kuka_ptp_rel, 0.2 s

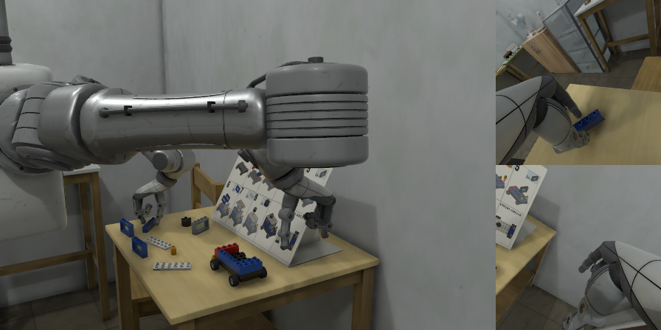R joints 65 85 -68 127 -125 63 -101, 522 -286 195, 2 9 -100, 99 -14 0, 56, tips 11 2 134, 16 100 136, 7 47 80, -11 43 71. L joints 66 63 -94 111 85 -97 -163, 495 386 27, -1 1 -100, 68 -73 -1, 14, tips 15 -30 134, 16 -73 135, 7 -47 80, -11 -44 71. Torso joints 711. Base. Camera -83 -928 566, 57 78 -25, 81 -59 0

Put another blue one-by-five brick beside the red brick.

R: GRIP(55.3)
L: PTP_REL {A1 -0.17, A2 -0.24, A3 -0.06, A4 -0.25, A5 -0.16, A6 0.13, A7 0.01}
L: GRIP(10.3)
L: SET_thumb({thumb_x 1.2, thumb_y -1.6, thumb_z 0.0})
L: SET_index({index_x 0.8, index_y 1.5, index_z 0.1})
